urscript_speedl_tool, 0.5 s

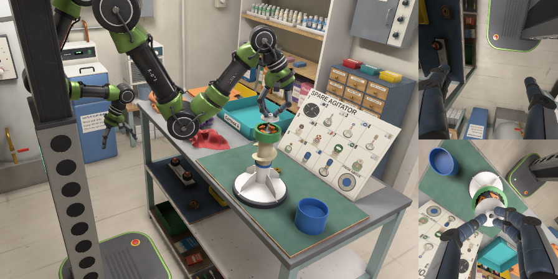R 217 455 973, -6 100 2, -98 -6 19, 10, tips 0 -11 145, 12 18 146, -12 14 147. L -393 801 1349, 9 99 5, -86 10 -50, 126, tips 0 75 145, 12 -74 147, -12 -74 147. Base. Camera 1645, 2 50 87, 100 -3 0

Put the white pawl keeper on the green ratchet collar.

speedl(in_tool([-0.001, -0.001, 0.003, 0.00, 0.00, 0.00]), a=5) # right
rq_move(255) # right
set_thumb([0.000, 0.000, 0.000]) # right
set_index([0.000, 0.000, 0.000]) # right
set_middle([0.000, 0.000, 0.000]) # right
speedl(in_tool([0.000, 0.000, 0.000, 0.00, 0.00, 0.00]), a=5) # left
rq_move(0) # left
set_thumb([0.000, 0.000, 0.000]) # left
set_index([0.000, 0.000, 0.000]) # left
set_middle([0.000, 0.000, 0.000]) # left
set_base([0.000, 0.000, 0.000])
